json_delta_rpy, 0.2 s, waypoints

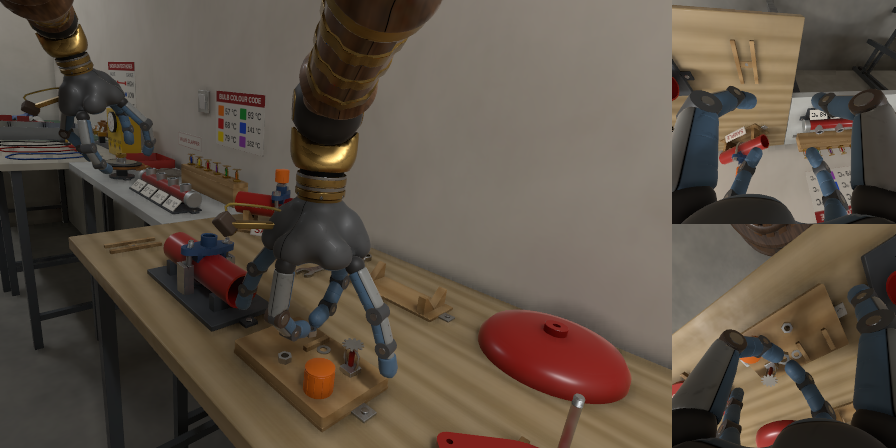R 522 -248 949, 0 0 -100, 97 22 0, 10, tips 0 -14 163, 118 0 176, 0 16 162, -116 0 176. L 500 404 1087, 39 15 -91, -70 69 -19, 110, tips 0 65 179, 64 0 179, 0 -65 179, -65 0 178. Base. Camera 199 -593 1238, 69 67 -29, 71 -69 9

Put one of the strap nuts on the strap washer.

{"right": {"position": {"x": 3.6, "y": 21.0, "z": 24.2}, "rotation": {"roll": 0.1, "pitch": 0.0, "yaw": 7.4}, "grip": 0.00, "thumb": {"thumb_x": 0.0, "thumb_y": 5.2, "thumb_z": -3.9}, "index": {"index_x": -2.2, "index_y": 0.0, "index_z": 1.0}, "middle": {"middle_x": 0.0, "middle_y": -8.5, "middle_z": -5.8}, "ring": {"ring_x": 0.5, "ring_y": 0.0, "ring_z": 0.2}}, "left": {"position": {"x": 0.0, "y": 0.1, "z": -0.1}, "thumb": {"thumb_x": 0.0, "thumb_y": -0.2, "thumb_z": 0.0}, "index": {"index_x": 0.2, "index_y": 0.0, "index_z": 0.0}, "middle": {"middle_x": 0.0, "middle_y": -0.3, "middle_z": 0.0}, "ring": {"ring_x": -0.4, "ring_y": 0.0, "ring_z": 0.0}}, "base": {"forward": -0.1, "left": 0.0, "turn_left": 0.0}}
